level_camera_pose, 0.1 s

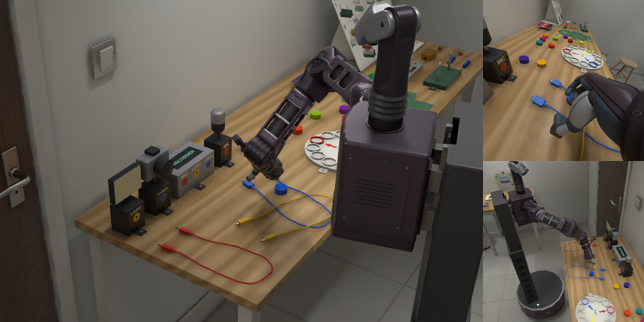R 63 1057 1652, -34 89 32, 73 3 69, 26, tips 13 13 91, 13 65 92, 5 37 63, -8 34 56, -18 33 50. Base. Camera 1128, 1 52 85, 100 -2 0
R516764663466589532573503569026t500500500i500500500m500500500r500500500l500500500 B500500500

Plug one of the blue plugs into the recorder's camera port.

R518767666468587538578500563026
